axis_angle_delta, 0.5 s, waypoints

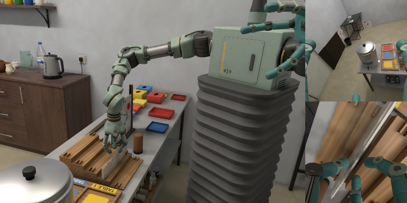R 439 -357 113, 0 0 -100, 50 -87 0, 32, tips 0 -23 147, 21 12 146, -21 12 147. L 422 211 656, 74 -61 -29, -59 -79 15, 142, tips 0 82 147, 71 -41 147, -71 -41 147. Base. Camera 957 450 694, -64 -69 -34, -75 66 4

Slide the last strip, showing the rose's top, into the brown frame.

right position: 0.0 0.0 -3.2; rotation: -0.20 -0.78 0.60 0.6; gripper: 1.7; thumb: 0.0 0.9 0.0; index: -0.5 -0.4 0.0; middle: 0.7 -0.5 0.0
left position: 0.0 0.0 0.0
base: 0.0 0.0 0.0
